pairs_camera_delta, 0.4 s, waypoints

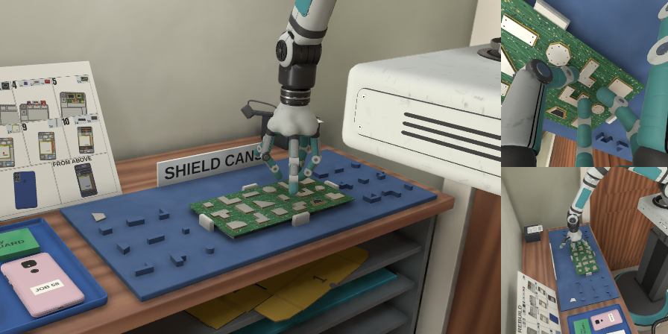R 81 11 1137, -5 93 36, 95 -7 29, 31, tips 0 -23 146, 107 -35 134, 14 19 146, -14 19 146, -110 -35 132. Base. Camera 474, 5 -93 -36

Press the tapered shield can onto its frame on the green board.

position x=-37 y=-18 z=-23 rotation rx=+0.8 ry=-25.5 rz=-9.8 grip=+1 thumb thumb_x=+0 thumb_y=+0 thumb_z=+0 index index_x=+5 index_y=-1 index_z=-5 middle middle_x=+1 middle_y=+1 middle_z=+0 ring ring_x=+0 ring_y=+0 ring_z=+0 little little_x=-2 little_y=-1 little_z=-2 | base forward=+0 left=+0 turn_left=+0.0
